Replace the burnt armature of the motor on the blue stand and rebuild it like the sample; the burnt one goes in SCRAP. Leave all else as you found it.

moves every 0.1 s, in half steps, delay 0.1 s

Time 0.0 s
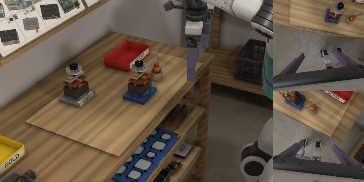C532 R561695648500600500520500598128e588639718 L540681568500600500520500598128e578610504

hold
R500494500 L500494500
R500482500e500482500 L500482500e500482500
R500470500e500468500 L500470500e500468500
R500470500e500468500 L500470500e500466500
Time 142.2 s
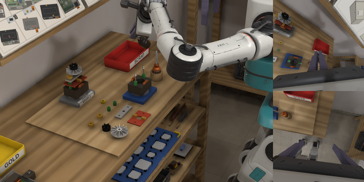C532 R569688684500600500546500589128e619635739 L490682635474572565499433574007e526648521

L491516542516468456500
L491522542514468455500
L491528544512470453500e480506542
L488534547511472455500e481508541
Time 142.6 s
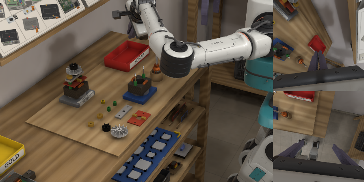C532 R569688684500600500546500589128e619635739 L488686645483572567458433562007e521649530

L487538549509472456500
L488546551506474455500
L486550552505474456500
L486550555502474456500
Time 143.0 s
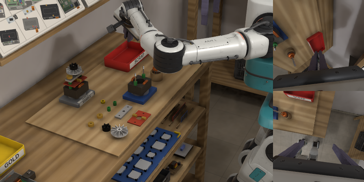C532 R569688684500600500546500589128e619635739 L485696656495573568426451546007e517654542

L486550555502476456500
L488550554500476457500
L485554553499474458500
L485556550495476460500
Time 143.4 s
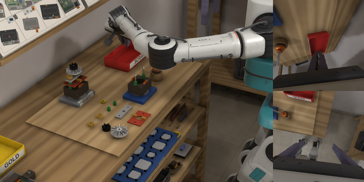C532 R569688684500600500546500589128e619635739 L482708668507573568407481530007e514660559

L490562540496482472500
L497566528500490486500e507528543
L499558517501494494500
L499546510
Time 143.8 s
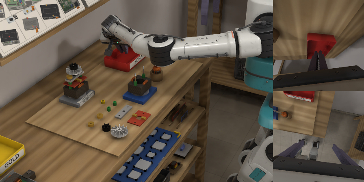C532 R569688684500600500546500589128e619635739 L481723676513573567402500520007e516666571

L501534504
L500524500503502501517
L499512498
hold
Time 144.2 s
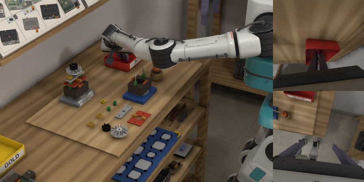C532 R569688684500600500546500589128e619635739 L480730677513573567402500519007e517670573

hold
hold
hold
hold
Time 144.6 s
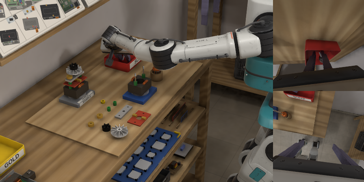C532 R569688684500600500546500589128e619635739 L480730677513573567402500520024e517670573

hold
L500490493
L497476485
L497454473498500501500
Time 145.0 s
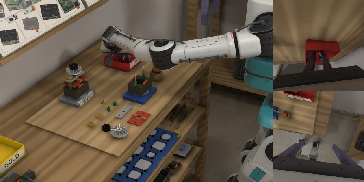C532 R569688684500600500546500589128e619635739 L480728676513573567402500520024e516669571

L500438464496502501500
L515430457488504503500
L532428457479508504500
L546426458473514506500e495426484
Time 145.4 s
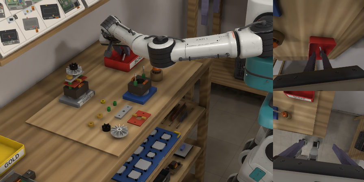C532 R569688684500600500546500589128e619635739 L482715668513577562402499521024e514658563

L553428458468516506500
L563434454463516510500
L570444449460518512500
L577462442455522515500
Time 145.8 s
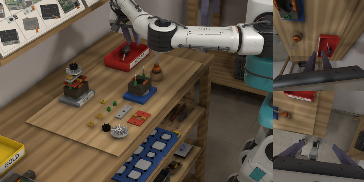C532 R569688684500600500546500589128e619635739 L495699658513591540405499532024e515642562

L579480438452524517500e512440526
L568498443457520519500e512450526
L554510455467516515500
L533520474479510509500
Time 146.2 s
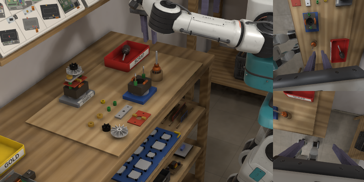C532 R570688684500600500546500589128e619635739 L510696645503600507412499547024e517632566

L515524490491504504500
L505516497496502501500
hold
L500500500
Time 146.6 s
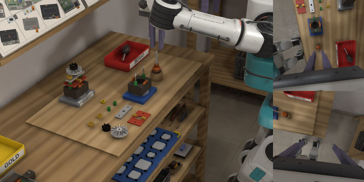C532 R569688684500600500546500589128e619635739 L513700643500600500413500550024e517632568

hold
hold
L500510500
L497522499
L497540499
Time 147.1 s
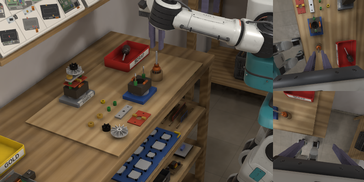C532 R570688684500600500546500589128e619635739 L513701643500600500413500550024e517634568

L498550501
L500546500
L500534500
L500526500
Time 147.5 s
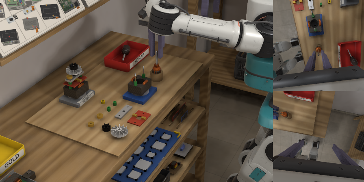C532 R569688684500600500546500589128e619635739 L513711643500600500413500550024e516638568

L500518500
L500510500
hold
hold
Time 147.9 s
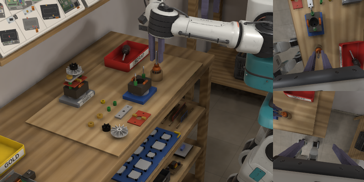C532 R569688684500600500546500589128e619635739 L513714643500600500413500550024e515640568

L500500500500500500476
hold
hold
hold
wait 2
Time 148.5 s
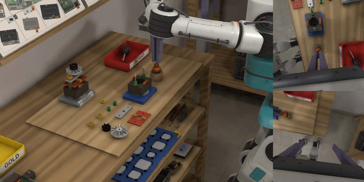C532 R570688684500600500546500589128e619635739 L513714643500600500413500550008e515640568

hold
hold
L500486500e503486501
L500470500
L500448500
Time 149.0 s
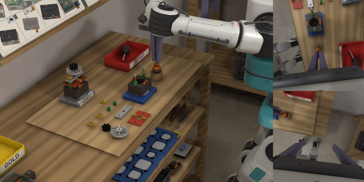C532 R569688684500600500546500589128e619635739 L513711643500600500413500550008e516638568

L500432500
L496420498
L494414492
L487410477e510462482
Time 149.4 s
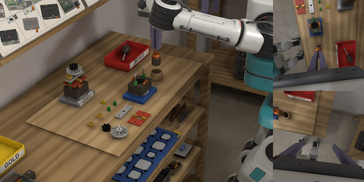C532 R569688684500600500546500589128e619635739 L512695642500600500413500550008e517631567

L476414460e511462469
L466430441e509474451
L458452425e505488439
L452472417e505500432
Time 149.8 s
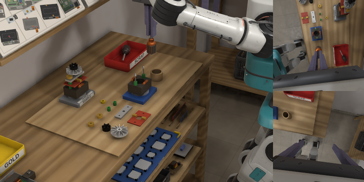C532 R569688684500600500546500589128e619635739 L505680630500600500413500550008e519625556

L453490418e504510437
L462506432e504514447
L473516451e504514462
L486522476e501512480
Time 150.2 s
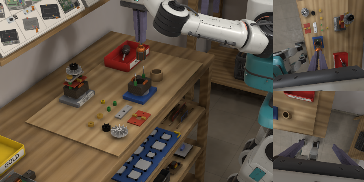C532 R569688684500600500546500589128e619635739 L497680614500600501413500550008e520628544

L496524493
L500514500
hold
hold
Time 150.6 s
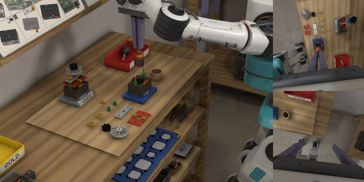C532 R569688684500600500546500589128e619635739 L496684613500600500413500550008e520630543

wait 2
L500512500
L498530501
L500550500
L500562500
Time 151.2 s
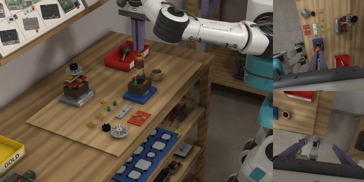C532 R569688684500600500546500589128e619635739 L496688614500600500413500550008e519633543

L500558500
L500548500
L503534501
L502520499
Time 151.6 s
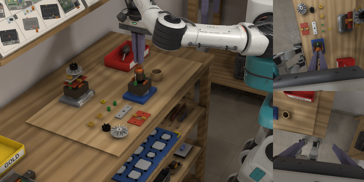C532 R569688684500600500546500589128e619635739 L496701614500600500413500550008e518638542

L500508500e500498500
Le502492499
hold
hold
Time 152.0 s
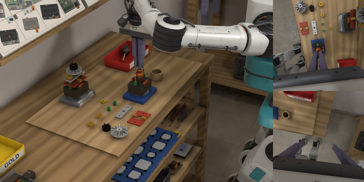C532 R569688684500600500546500589128e619635739 L496703614500600500413500550008e518637542

L500508500
L500518500
L500522500
L500522500
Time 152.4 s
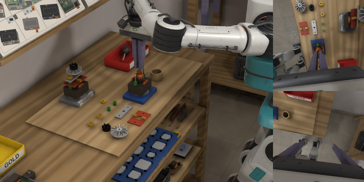C532 R569688684500600500546500589128e619635739 L496706614500600500413500550008e518639542

L502520499
L500514500
L500506500
hold
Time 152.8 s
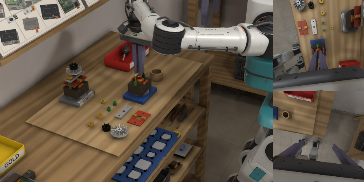C532 R569688684500600500546500589128e619635739 L496710614500600500413500550008e518640542

hold
L500502500500500500512
hold
hold
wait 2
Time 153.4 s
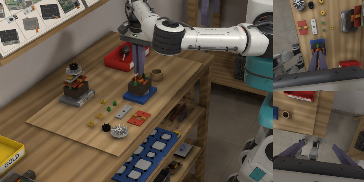C532 R570688684500600500546500589128e619635739 L496710614500600500413500550017e518640542

hold
hold
hold
L500486500
L500470500
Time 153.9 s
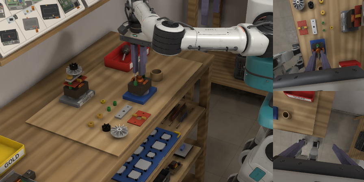C532 R569688684500600500546500589128e619635739 L496709614500600500413500550020e518640542

L500448500
L500434500500502500540
L501436497500518500540
L499448491500538500540
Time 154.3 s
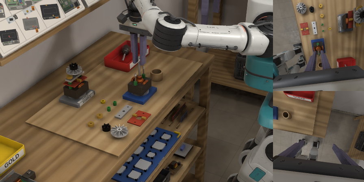C532 R570688684500600500546500589128e619635739 L496696613500600500416500555021e519636542

L499470469500558500540e509490477
L499490448500572500524e513500458
L498498435500580500500
L497500430500584500500
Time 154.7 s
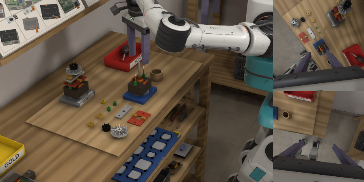C532 R569688684500600500546500589128e619635739 L496692603500600501455499589067e521636533

L500504431499588498500
L499506433497588499500
L498510439498588501500
L499516443500588500500e525512457
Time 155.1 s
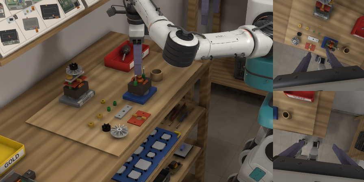C532 R570688684500600500546500589128e619635739 L496694589500600500520500598067e526641521

L499524451500588500500
L499530458498588501500
L499538465498586501500
L501544473500586500500
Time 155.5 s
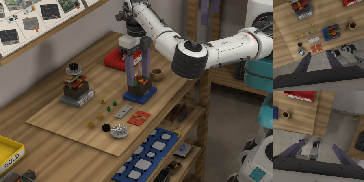C532 R570688684500600500546500589128e619635739 L495700579500600500577500564067e531644514

L500550478500588500500
L500556486500588500500e508512490
L500564493498588501500e504508495
L499568498500586500500
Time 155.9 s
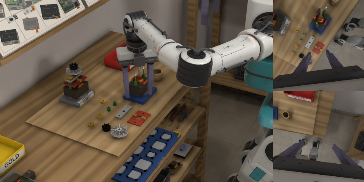C532 R569688684500600500546500589128e619635739 L495713575500600500600500502067e533648511

L499566498500580500500
L499558498501570502500
L500544500501548502500
L500530500500524500500
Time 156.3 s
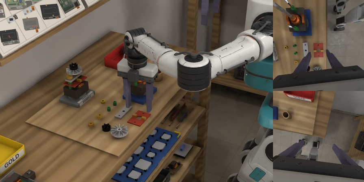C532 R570688684500600500546500589128e619635739 L495726575500600500588500453067e533651511

L501516502
hold
hold
hold
hold
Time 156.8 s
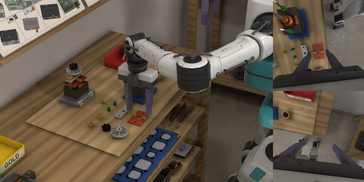C532 R570688684500600500546500589128e619635739 L495728575500600500587500450067e533652511

L499506498
L499514498
L500520500
L501524502501500502500
L500522500
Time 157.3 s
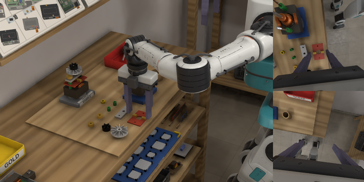C532 R569688684500600500546500589128e619635739 L495731575500600500587500450067e533653511

L500516500
L500508500
hold
hold
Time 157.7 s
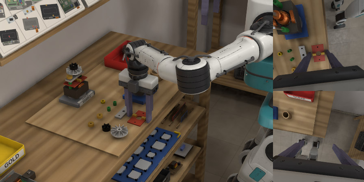C532 R570688684500600500546500589128e619635739 L495734575500600500587500450067e533653511

L500500500500500500475
hold
hold
hold
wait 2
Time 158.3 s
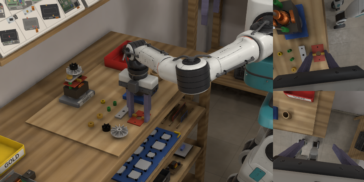C532 R569688684500600500546500589128e619635739 L495734575500600500587500450052e533653511

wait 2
L500488500
L500474500
L500454500
L498438501
